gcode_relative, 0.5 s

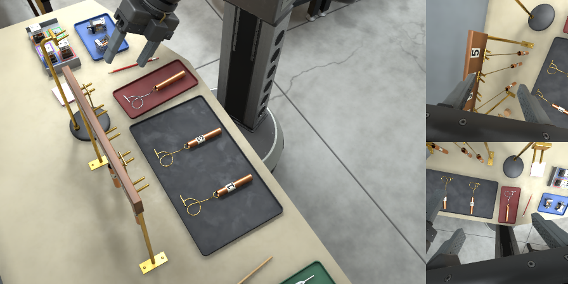R 455 -34 486, 0 0 -100, 0 -100 0, 110. L 551 62 434, 53 -23 -82, -75 32 -58, 70. Base. Camera 937 528 1080, -44 -28 -85, -59 81 4

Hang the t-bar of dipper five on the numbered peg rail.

T2 G91 G1 X-5.1 Y2.5 Z2.7 A0.0 B0.0 C0.0 S70.5
